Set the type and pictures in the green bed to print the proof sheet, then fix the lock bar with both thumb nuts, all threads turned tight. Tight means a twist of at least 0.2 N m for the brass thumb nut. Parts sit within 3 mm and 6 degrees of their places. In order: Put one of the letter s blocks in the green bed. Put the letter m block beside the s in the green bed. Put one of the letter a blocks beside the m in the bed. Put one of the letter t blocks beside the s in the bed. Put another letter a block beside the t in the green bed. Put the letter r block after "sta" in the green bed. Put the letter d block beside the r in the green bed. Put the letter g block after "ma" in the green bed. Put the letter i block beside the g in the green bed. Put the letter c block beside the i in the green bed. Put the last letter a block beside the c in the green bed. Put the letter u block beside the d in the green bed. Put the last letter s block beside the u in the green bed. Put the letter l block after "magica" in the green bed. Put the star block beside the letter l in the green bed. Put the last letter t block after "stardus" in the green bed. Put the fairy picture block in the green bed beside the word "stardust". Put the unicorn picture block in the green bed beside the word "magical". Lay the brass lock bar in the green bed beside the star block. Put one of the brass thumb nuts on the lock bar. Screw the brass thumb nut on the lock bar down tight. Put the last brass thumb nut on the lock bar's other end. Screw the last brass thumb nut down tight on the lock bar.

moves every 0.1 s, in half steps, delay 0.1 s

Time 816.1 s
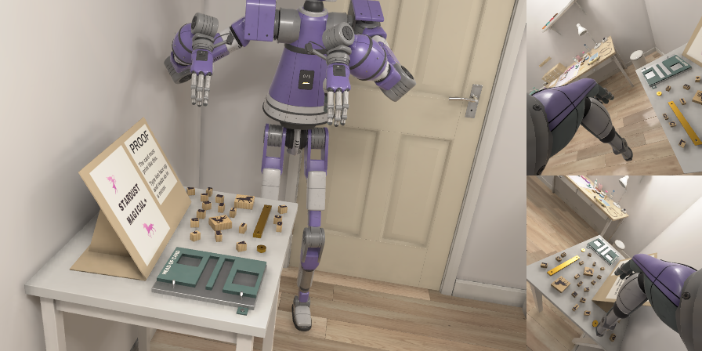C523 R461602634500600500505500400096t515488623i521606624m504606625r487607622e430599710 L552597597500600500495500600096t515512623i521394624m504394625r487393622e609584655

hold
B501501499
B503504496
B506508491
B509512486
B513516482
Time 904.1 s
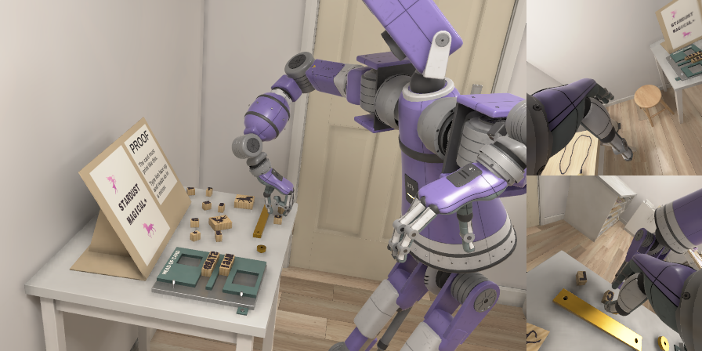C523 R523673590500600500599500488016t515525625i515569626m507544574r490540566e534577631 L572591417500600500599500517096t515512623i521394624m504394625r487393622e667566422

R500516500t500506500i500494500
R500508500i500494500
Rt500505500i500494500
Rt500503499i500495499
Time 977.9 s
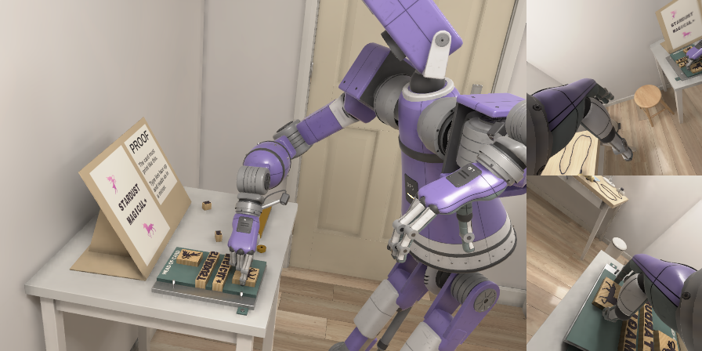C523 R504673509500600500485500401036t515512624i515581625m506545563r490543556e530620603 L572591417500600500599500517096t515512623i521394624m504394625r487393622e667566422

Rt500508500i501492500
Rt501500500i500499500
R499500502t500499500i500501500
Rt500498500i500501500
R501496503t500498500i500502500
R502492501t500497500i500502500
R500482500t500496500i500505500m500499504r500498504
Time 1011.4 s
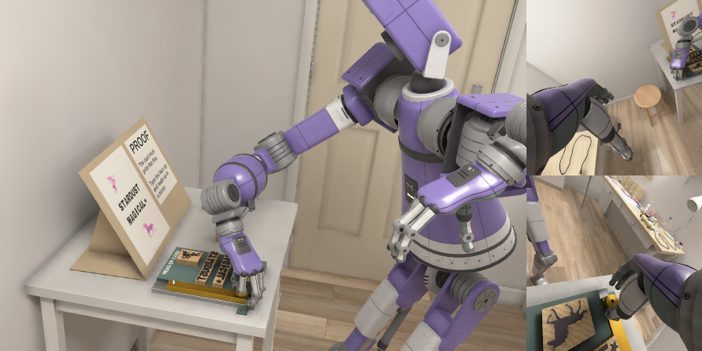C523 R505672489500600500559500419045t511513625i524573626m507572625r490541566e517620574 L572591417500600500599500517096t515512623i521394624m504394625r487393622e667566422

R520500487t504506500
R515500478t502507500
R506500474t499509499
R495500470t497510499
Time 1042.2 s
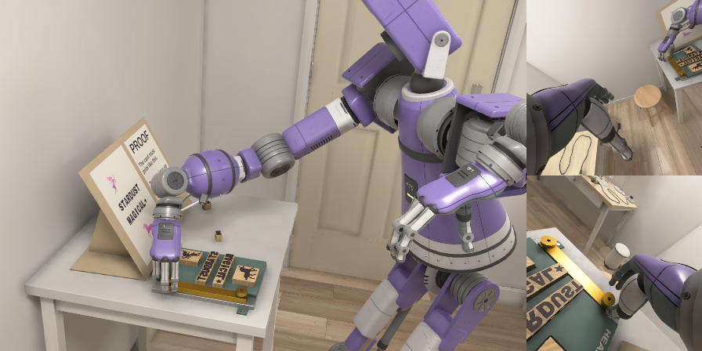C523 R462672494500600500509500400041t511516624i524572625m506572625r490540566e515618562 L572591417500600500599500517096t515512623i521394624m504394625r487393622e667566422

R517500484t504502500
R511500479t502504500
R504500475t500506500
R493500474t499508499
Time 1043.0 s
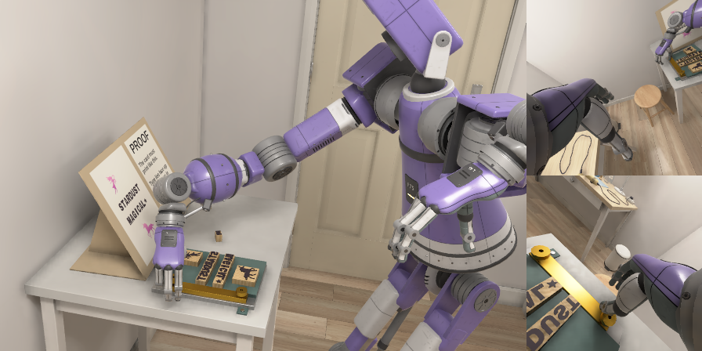C523 R464672487501600500509500400034t523523624i524572625m506572625r490540566e515617557 L573591417500600500599500517096t515512623i521394624m504394625r487393622e667566422

R479500523t490497500
R490504529t493493501
R499504529t496490502
R507504526t499488502
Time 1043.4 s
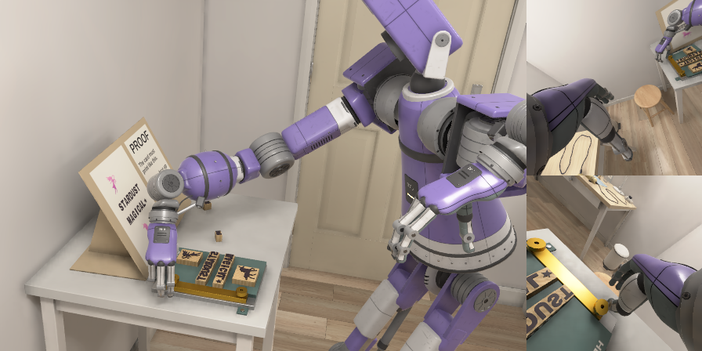C523 R460671490500600500509500400026t511531622i524572625m506572625r490540566e514615556 L572591417500600500599500517096t515512623i521394624m504394625r487393622e667566422

R514506521t502488502
R521504512t506491502
R525502504t508495501
R523500494t508499501
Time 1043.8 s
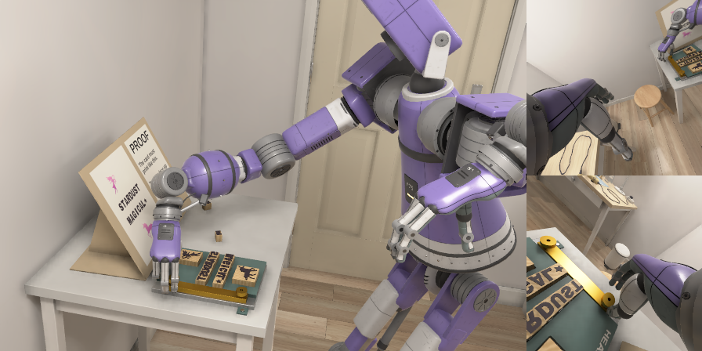C523 R462672494500600500509500400040t508517624i524572625m506572625r490540566e515618561 L572591417500600500599500517096t515512623i521394624m504394625r487393622e667566422

R519500485t507503500
R511500479t505506500
R504500473t502508499
R494500472t500510499
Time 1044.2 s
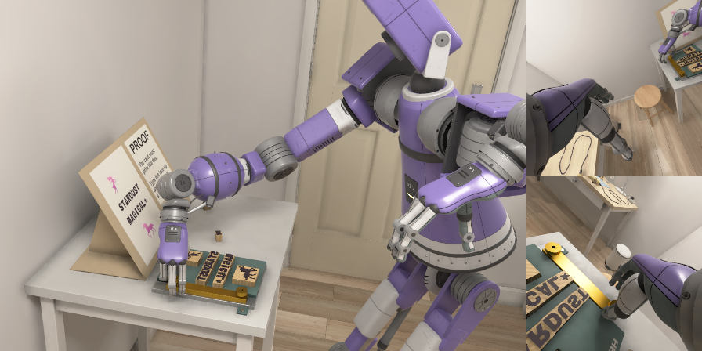C523 R466672492500600500509500400045t518512625i524572625m506572625r490540566e517620562 L572591417500600500599500517096t515512623i521394624m504394625r487393622e667566422

R480500477t497512499
R472498488t494511499
R470498503t492506499
R474500516t491501499
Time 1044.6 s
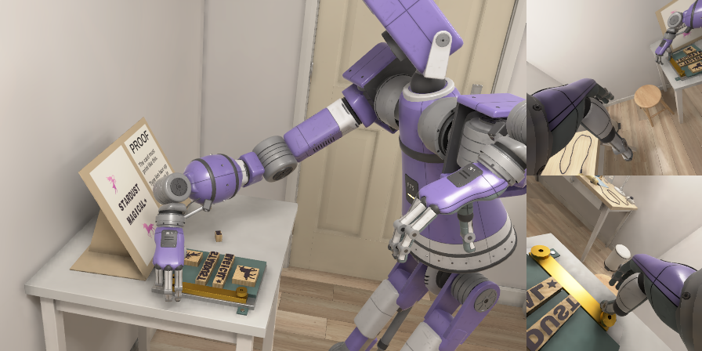C523 R464672487501600500509500400032t522525624i524572625m506572625r490540566e515617556 L573591417500600500599500517096t515512623i521394624m504394625r487393622e667566422

R481502524t492496500
R490504529t494492501
R496504530t496488502
R506504528t499486503
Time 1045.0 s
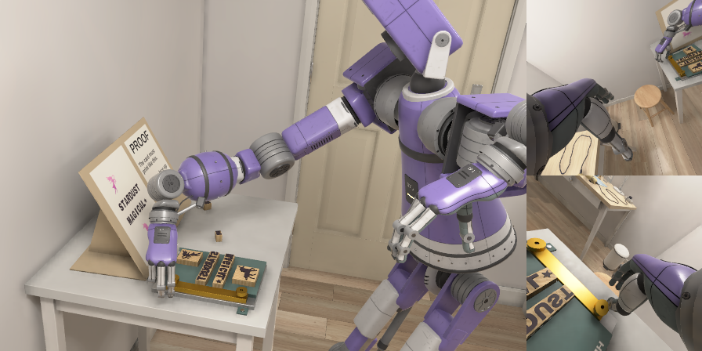C523 R460671490500600500509500400024t512533622i524572625m506572625r490540566e514615556 L572591417500600500599500517096t515512623i521394624m504394625r487393622e667566421

R515504523t503485503
R518504518t507488502
R513502513t509493501
R504500509t507498501
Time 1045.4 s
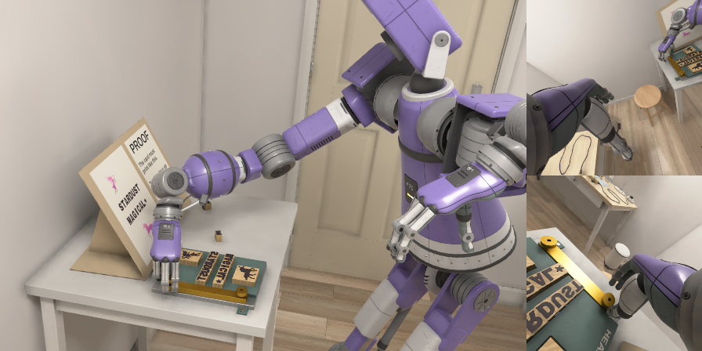C523 R462672495500600500509500400040t510517624i524572625m506572625r490540566e515618562 L572591417500600500599500517096t515512623i521394624m504394625r487393622e667566422

Rt503504500
R501502503t500506500
Rt499506499
hold
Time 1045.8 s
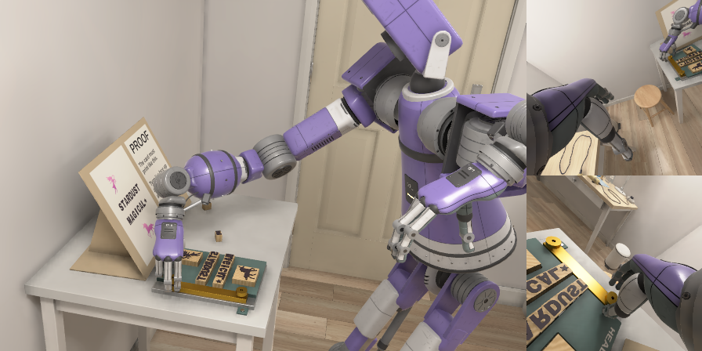C523 R463672496500600500509500400039t516518625i524572625m506572625r490540566e516619563 L572591417500600500599500517096t515512623i521394624m504394625r487393622e667566422

R504500497
R510500489t500502500
R515500483
R515498478t501504500
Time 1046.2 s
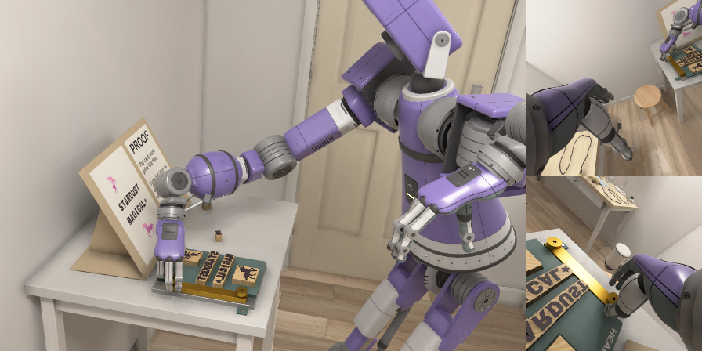C523 R464672495500600500509500400039t514518625i524572625m506572625r490540566e516619563 L572591417500600500599500517096t515512623i521394624m504394625r487393622e667566422

R513500473t501507499
R506500470t501510499
R495500469t499512499
R481498475t496513498
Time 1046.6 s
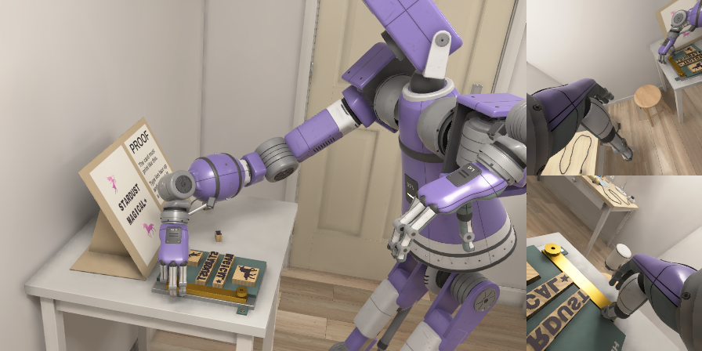C523 R467672491500600500509500400043t518514625i524572625m506572625r490540566e517620561 L573591417500600500599500517096t515512623i521394624m504394625r487393622e667566422

R471498486t493511498
R469498500t491506499
R475502514t493500500
R485502522t496496501
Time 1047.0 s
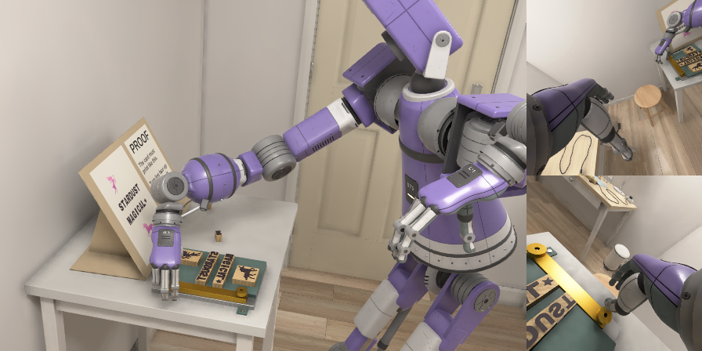C523 R462672488500600500509500400027t516531623i524572625m506572625r490540566e515616555 L573591417500600500599500517096t515512623i521394624m504394625r487393622e667566421

R492502525t497492501
R500502527t500489502
R508504524t502487502
R515504519t504487502e505514531
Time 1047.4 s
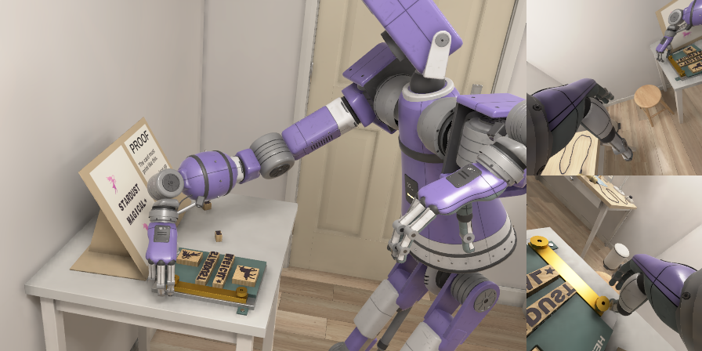C523 R460672492500600500509500400027t509531622i524572625m506572625r490540566e514616557 L572591417500600500599500517096t515512623i521394624m504394625r487393622e667566422

R523502512t508490502
R528502503t509494501
R524500492t508499501
R517500484t506502500
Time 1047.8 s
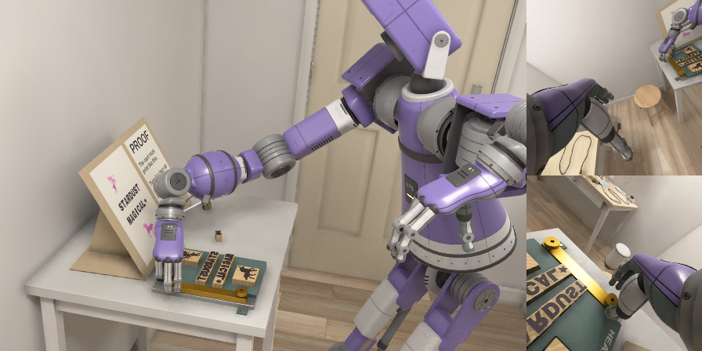C523 R464672494500600500509500400042t513515625i524572625m506572625r490540566e516619563 L572591417500600500599500517096t515512623i521394624m504394625r487393622e667566422

R509500478t503505500
R504500473t501506500
R493500474t498507500
R482500478t496508499
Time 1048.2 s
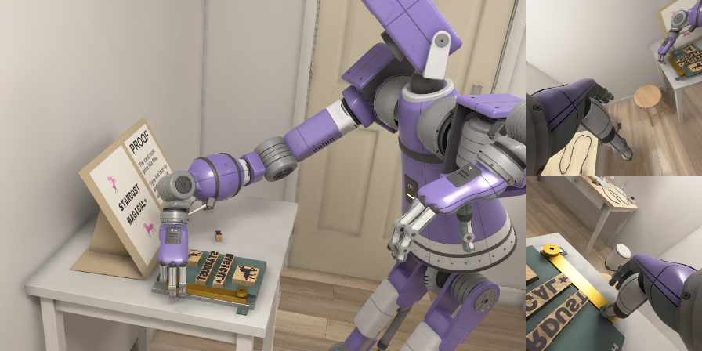C523 R466672491500600500509500400043t521514625i524572625m506572625r490540566e516620561 L573591417500600500599500517096t515512623i521394624m504394625r487393622e667566422

R474500489t494508499
R470500503
R474502516t490502500
R481502524t489496500
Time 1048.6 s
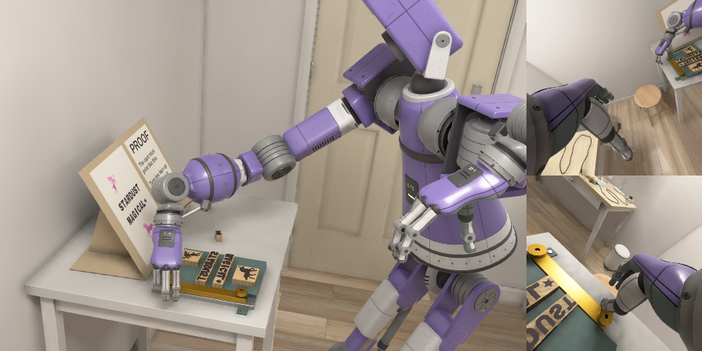C523 R463672487500600500509500400029t522528623i524572625m506572625r490540566e514616556 L573591417500600500599500517096t515512623i521394624m504394625r487393622e667566422

R489504530t491492501
R496504530t493488501
R506506528t498485502
R515506523t501485502
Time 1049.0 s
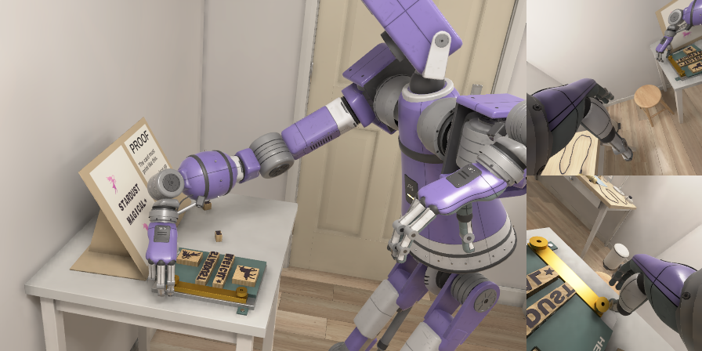C523 R460672491500600500509500400027t509530622i524572625m506572625r490540566e514616558 L572591417500600500599500517096t515512623i521394624m504394625r487393622e667566421

R522504513t505488502
R525502504t508494501
R521500493t507499501
R519500485t506502500
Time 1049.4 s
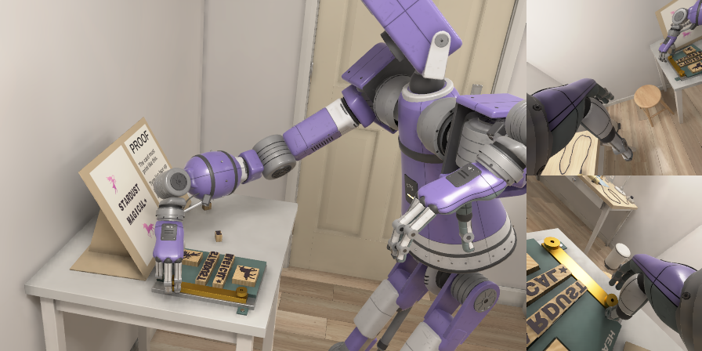C523 R464672494500600500509500400043t511514624i524572625m506572625r490540566e516619563 L572591417500600500599500517096t515512623i521394624m504394625r487393622e667566422

R513500478t504505500
R505500471t502507500
R492500471t500509500
R480500477t498511499
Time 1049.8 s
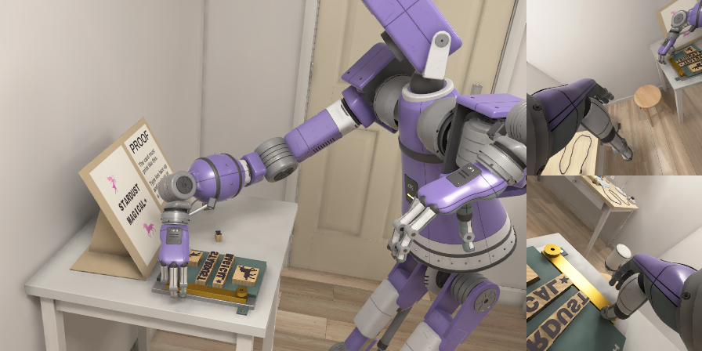C523 R467672490500600500509500400045t519512625i524572625m506572625r490540566e517620561 L573591417500600500599500517096t515512623i521394624m504394625r487393622e667566422

R471500490t495510499
R468500502t492509499
R470500516t490504500
R479502525t490498500
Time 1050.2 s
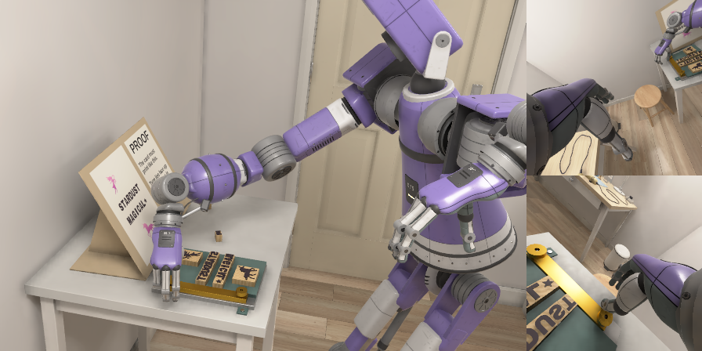C523 R463672487500600500509500400029t521528624i524572625m506572625r490540566e515616555 L573591417500600500599500517096t515512623i521394624m504394625r487393622e667566421

R489504530t492493501
R498504530t495490501
R508504529t499487502
R515504523t502488502
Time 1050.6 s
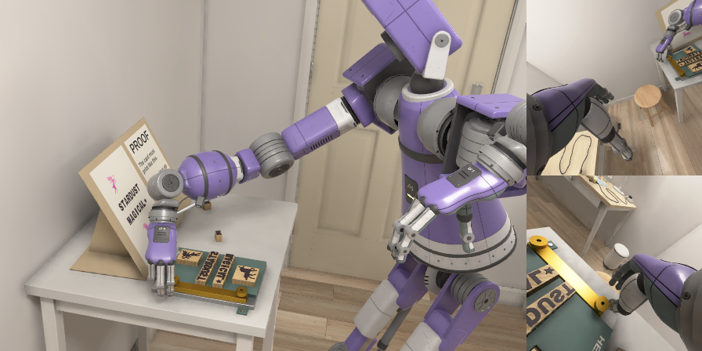C523 R460672492500600500509500400027t509530623i524572625m506572625r490540566e514616557 L572591417500600500599500517096t515512623i521394624m504394625r487393622e667566421

R519504521t505490501
R513502522t508494501
R506500519t506498500
Rt503503500
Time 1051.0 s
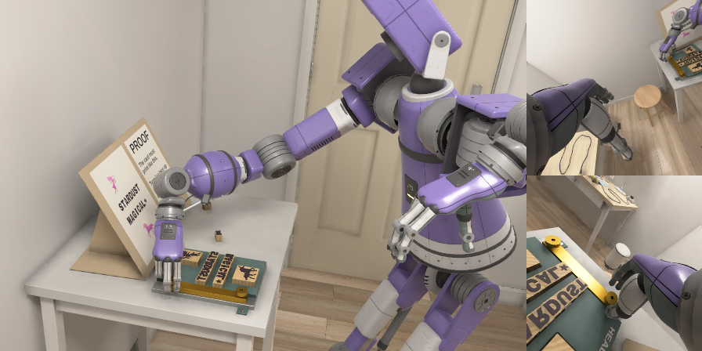C523 R463672496500600500509500400040t512517624i524572625m506572625r490540566e516619563 L572591417500600500599500517096t515512623i521394624m504394625r487393622e667566422

Rt501505500
hold
hold
R496498503t500504500i500497500m500497500
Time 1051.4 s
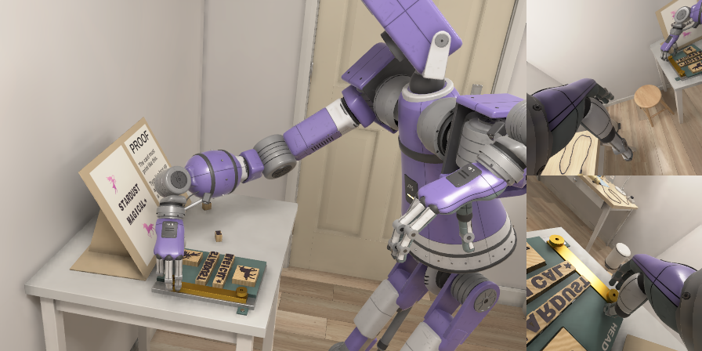C523 R463672497500600500509500400037t515520625i524572625m506572625r490540566e516619565 L572591417500600500599500517096t515512623i521394624m504394625r487393622e667566422

R496498504t500508499i499496500m500496499r500500499
R496500504t500502500i500498500m500498500r500500501
Rt500505500i500495500m500495500r500500501
Rr500500501
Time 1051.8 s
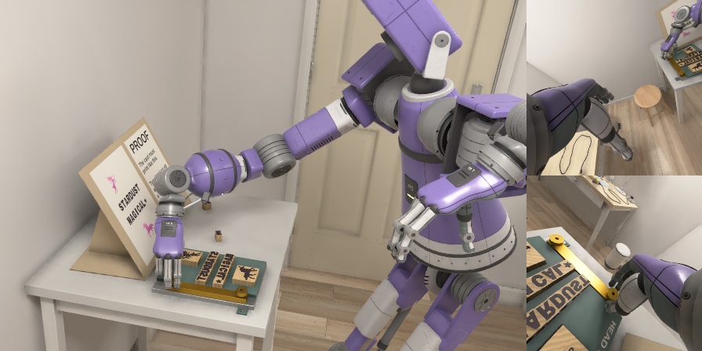C523 R462672498500600500509500400028t515526624i524569625m506569625r490540566e516619565 L572591417500600500599500517096t515512623i521394624m504394625r487393622e667566422

Rt500504500i500495500m500495500
R500500500t500505500i500495500m500495500
Ri499500500m500495500
Rt500508498i499496499m500496499r500500499
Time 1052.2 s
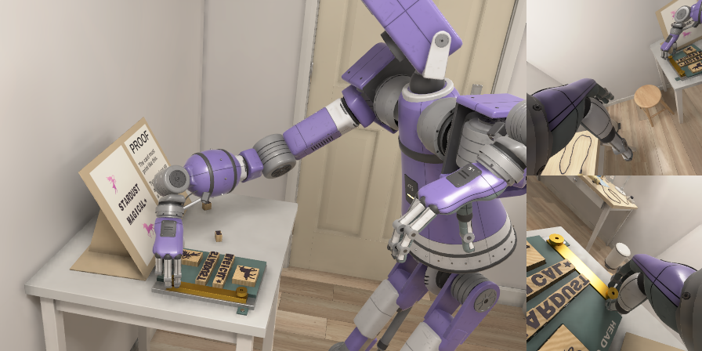C523 R462672498500600500509500400020t515529625i524565626m506564626r490540567e516619565 L572591417500600500599500517096t515512623i521394624m504394625r487393622e667566422

Rt502522492i498489496m500491495r500500497
Rt503526489i498486495m500488494
Rt503525490r500500497
Rt503525490i498485495m499487494r500500497
Rr500500497
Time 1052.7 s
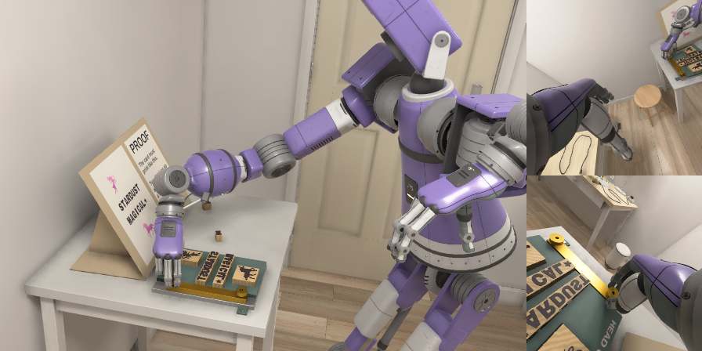C523 R462672498500600500509500400017t515531624i524564625m507563625r490540564e516619565 L572591417500600500599500517096t515512623i521394624m504394625r487393622e667566422

Rr500500497
hold
R500498500500504500500i497486496m500487495r500501497
R500498500500526500500
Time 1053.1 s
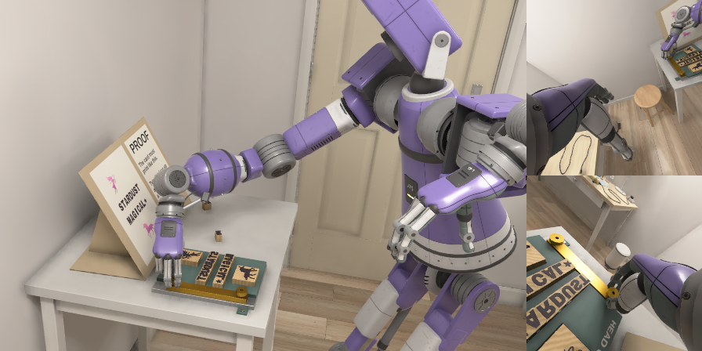C523 R462672498500600500509500400017t515531624i525563625m506563625r490540560e516619565 L572591417500600500599500517096t515512623i521394624m504394625r487393622e667566422

R500498500500548500500
R502498501500564500500t503526490r500501498
R501500498500570500500t503527489i497485494
R501500498500572500500t504531487i497483494m499485493
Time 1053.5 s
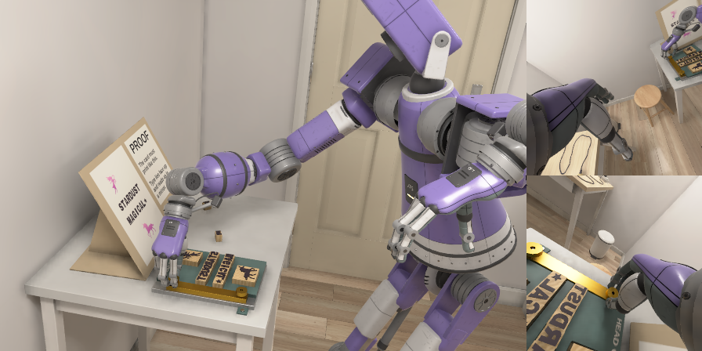C523 R463672498500600500473500404017t515531624i524563626m506563625r490542557e520624570 L572591417500600500599500517096t515512623i521394624m504394625r487393622e667566422

R501498498499572502500t504534485i497482493m499483492r500501499
R501498498499566502500t505536483i497481492
R500498500500558500500i497481493
R500498500500546500500
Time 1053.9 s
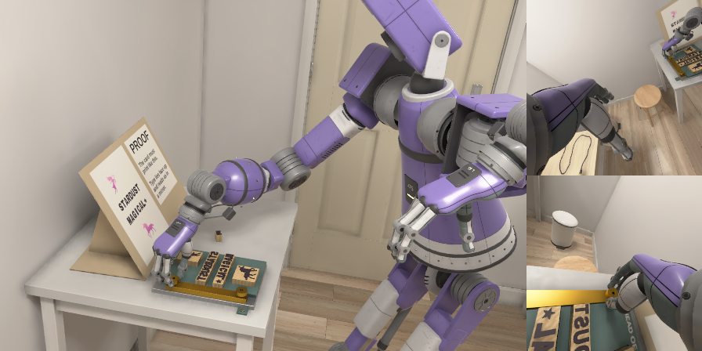C523 R463672498500600500432500427016t515531624i524562625m505562625r490543556e527630572 L572591417500600500599500517096t515512623i521394624m504394625r487393622e667566422

R501498498500538500500
R501498498500534500500e510508485
R499498497500534500500
R499498497500534500500
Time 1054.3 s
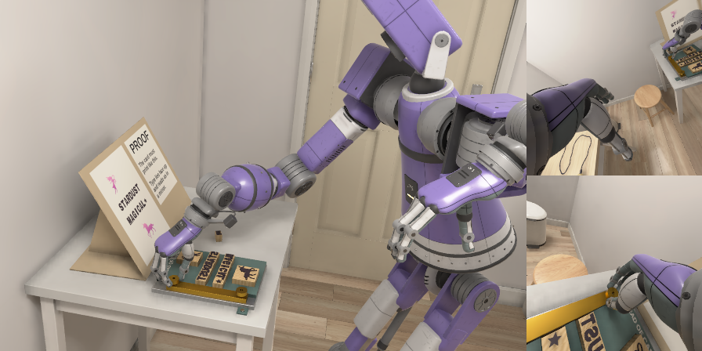C523 R463672498500600500414500449016t515532624i525562625m505562625r490543556e530634569 L572591417500600500599500517096t515512623i521394624m504394625r487393622e667566422

R499498497500534500500
R501498498500534500500
R501498498500532500500e501500480
R499498497500534500500e491492487
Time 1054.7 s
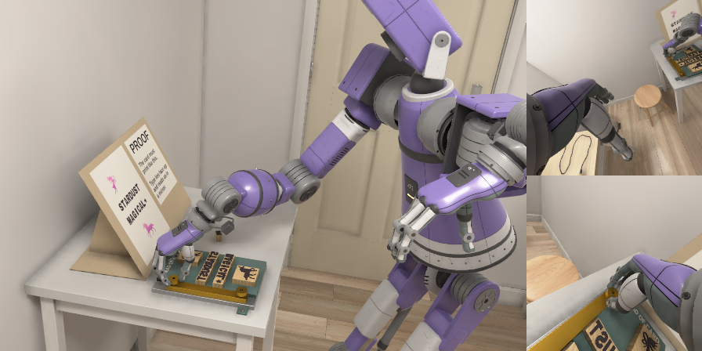C523 R463672498500600499404500471016t514532624i525562625m505562625r490543556e533635564 L572591417500600500599500517096t515512623i521394624m504394625r487393622e667566422

R499498497501534498500e484488488
R499498497501532498500e486490484
R499500497502532501500
R499498497502534501500
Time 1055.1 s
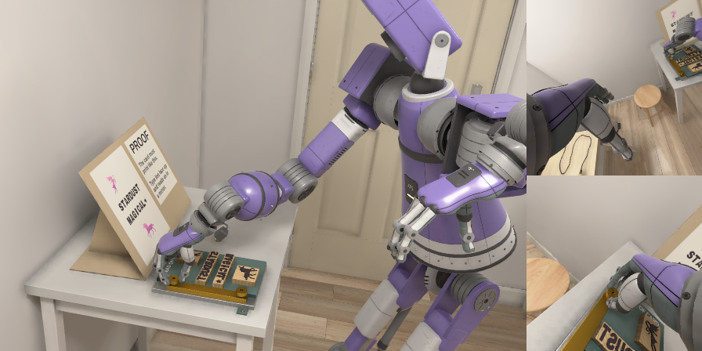C523 R463672498500600499400500495016t514531624i525562625m504562625r490543556e531634562 L572591417500600500599500517096t515512623i521394624m504394625r487393622e667566421

R498498499500534500500
R498498499500534500500
R499498497500534500500
R498498499501534498500t507536483i495481492e495488466
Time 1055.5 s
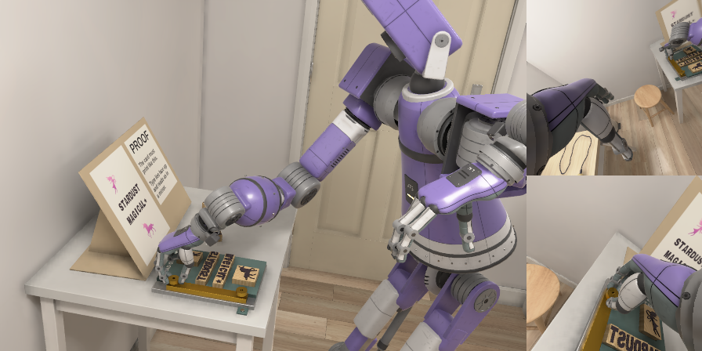C523 R463672498499600499402499520016t514531624i525562625m504562625r490543556e532634555 L572591417500600500599500517096t515512623i521394624m504394625r487393622e667566421

R498498499501534498500
R498498499501534498500
R500498500500532500500t506533485i498482493m501486493
R500498500502532501500t506536483i498480492m501484492
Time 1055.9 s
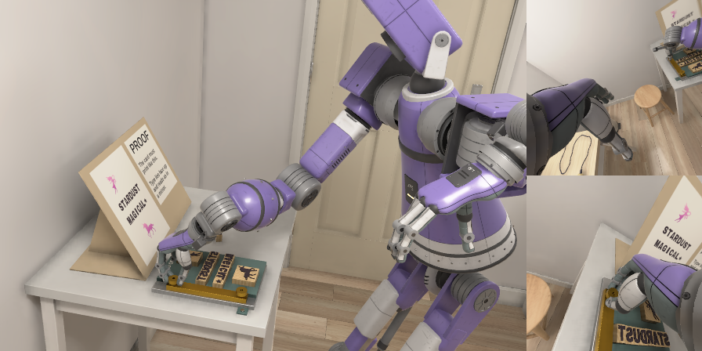C523 R463672498500600499410500543016t515531624i522563625m504562625r490543556e532632548 L572591417500600500599500517096t515512623i521394624m504394625r487393622e667566422

R499500497502534501500e488480470
R499500497500534500500
R499498497501534498500e478472476
R499498497501534498500e476468477
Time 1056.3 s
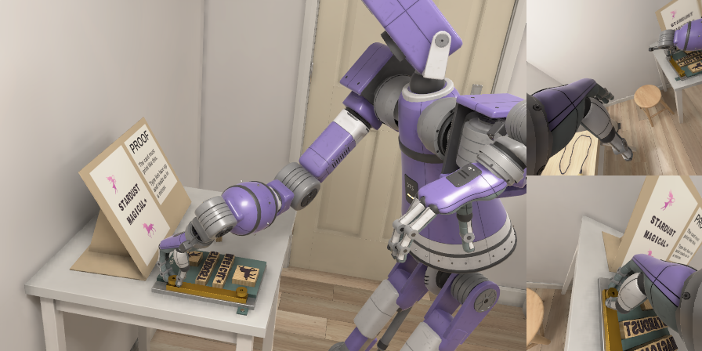C523 R463672498499600500423500563016t516531624i523563625m506562625r490543556e530629542 L573591417500600500599500517096t515512623i521394624m504394625r487393622e667566421

R499500497500530500500
R498498499500520500500
hold
hold
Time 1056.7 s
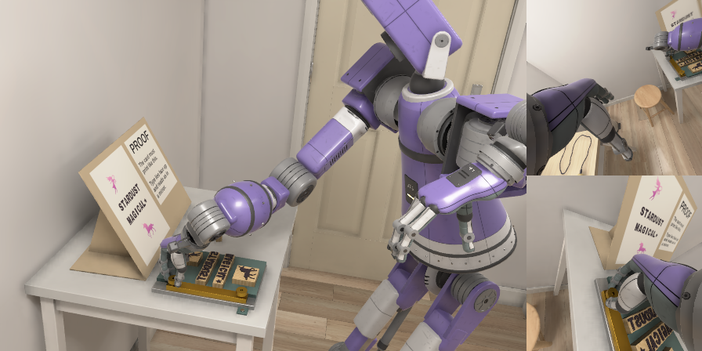C523 R463672498499600500435499576016t515531624i523563625m506562625r490543556e527624537 L573591417500600500599500517096t515512623i521394624m504394625r487393622e667566421

Rt504528489i498485495m500487495
Rt501510497i499495498m500496498
Rt500499500i500501500m500501500
Rt500499500i500501500
Rt500499500i500502500m500502500
Rt501499500i500502500m500502500
Rt501495500i500505500m500505500r500499502
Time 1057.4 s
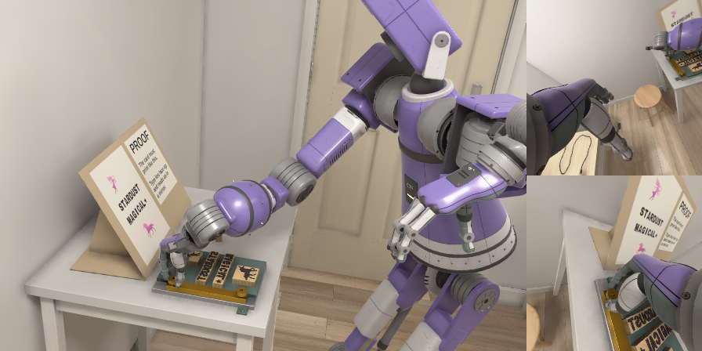C523 R462672497499600500435499576022t514528625i523565626m506565625r490543556e527624537 L572591417500600500599500517096t515512623i521394624m504394625r487393622e667566422

Rt501492500i500506500m500508500r500499505
Rt500495500m500505500r500497506
Rr500498506
Rt500501500r500499505
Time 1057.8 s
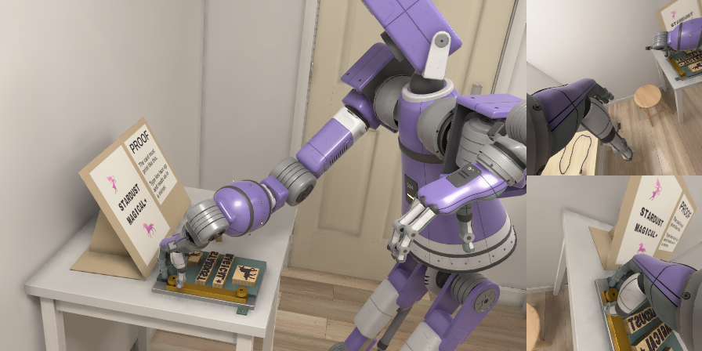C523 R462672497500600500435500576035t515521625i523571625m506572625r490541561e527624537 L572591417500600500599500517096t515512623i521394624m504394625r487393622e667566422

Rr500500504
hold
hold
R500500500500486500500e490502524
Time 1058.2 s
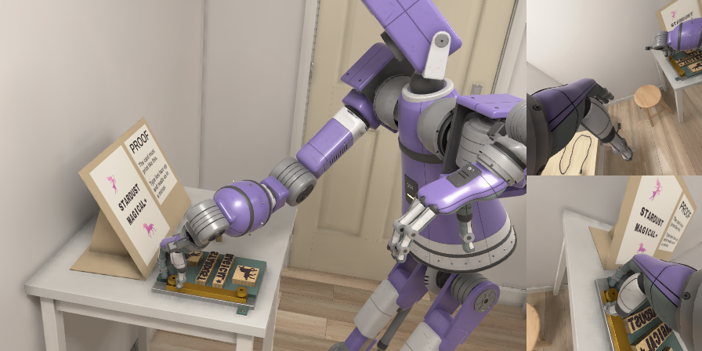C523 R463672497500600500435500576034t515522625i523571625m506571625r490540566e527624537 L572591417500600500599500517096t515512623i521394624m504394625r487393622e667566422

R500500500500468500500e486508547
R499500502500446500500
R501502503498430499500
R501502503498420499500e493518590
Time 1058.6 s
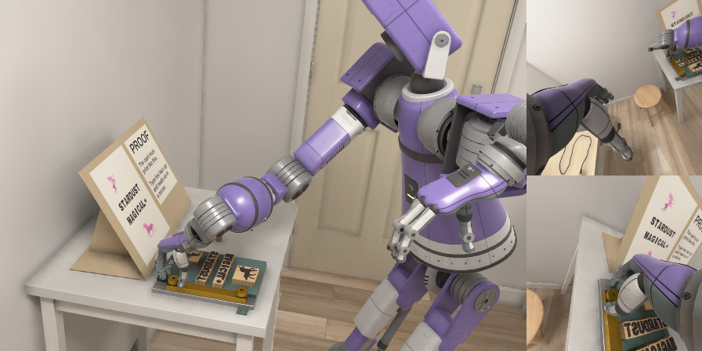C523 R462672497499600500417499556034t515522625i523571625m506571625r490540566e525625545 L572591417500600500599500517096t515512623i521394624m504394625r487393622e667566422

R499500502500418500500
R500500500500418500500e497506579
R500502500499420497500
R499498502498420499500
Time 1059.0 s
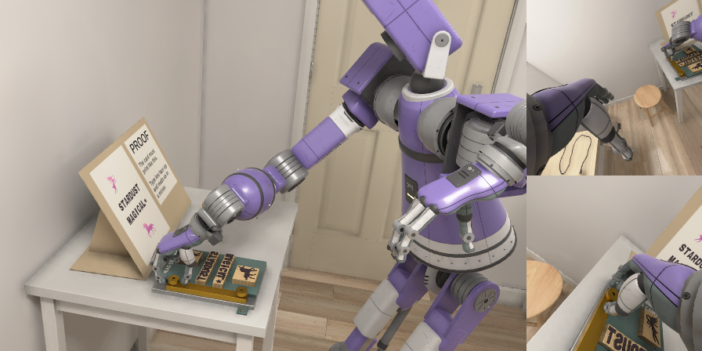C523 R463672497500600500400500500034t515523625i523571625m506571625r490540566e524628562 L572591417500600500599500517096t515512623i521394624m504394625r487393622e667566422

R498498504498418499500
R499500502498416499500
R497500501498418499500
R497498501498420499500
